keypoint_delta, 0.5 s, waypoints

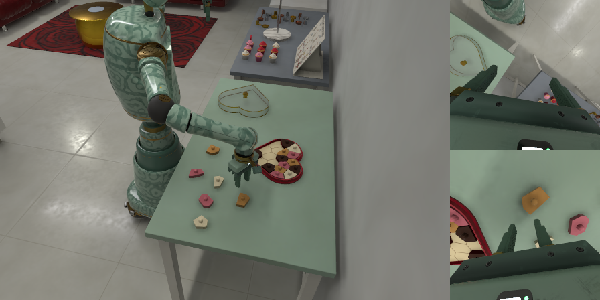R 71 908 833, 0 100 0, -74 -1 -68, 38. L -92 623 1755, 0 100 0, -16 0 99, 110. Base. Camera 1842, 0 67 74, 100 -1 0

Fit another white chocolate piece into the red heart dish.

R354503354491500510506500495 L500500500
